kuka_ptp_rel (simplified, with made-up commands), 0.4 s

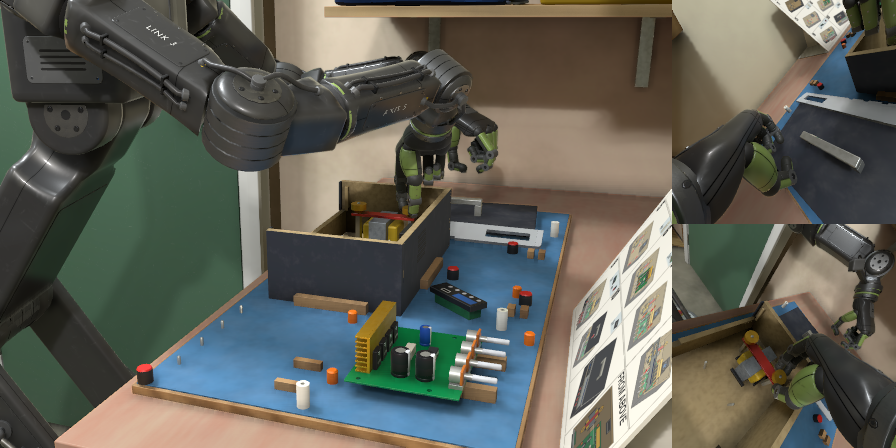R joints 58 19 -63 77 88 -74 -56, 477 1 93, 0 0 -100, -21 98 0, 19, tips 15 28 124, 24 63 126, 6 61 126, -10 40 66, -22 40 60. L joints 34 37 -26 82 66 -59 -29, 582 240 86, 13 -12 -98, -75 63 -17, 11, tips 18 -28 106, 18 -66 108, 6 -43 74, -10 -40 66, -22 -39 60. Torso joints 443. Base. Camera 500 -1087 390, -12 95 -29, 99 12 -1

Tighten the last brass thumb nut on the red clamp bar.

R: PTP_REL {A1 -8.21, A2 4.40, A3 2.52, A4 19.17, A5 -32.90, A6 6.81, A7 54.33}
R: GRIP(0.5)
R: SET_thumb({thumb_x 1.3, thumb_y 19.9, thumb_z -6.1})
R: SET_index({index_x -1.5, index_y -10.0, index_z -3.1})
R: SET_middle({middle_x -0.8, middle_y -8.5, middle_z -5.0})
R: SET_ring({ring_x 0.0, ring_y 0.0, ring_z -4.6})
R: SET_little({little_x 0.9, little_y 0.5, little_z -3.7})
L: PTP_REL {A1 0.03, A2 0.02, A3 0.04, A4 -0.09, A5 0.10, A6 -0.02, A7 -0.10}
L: GRIP(11.4)
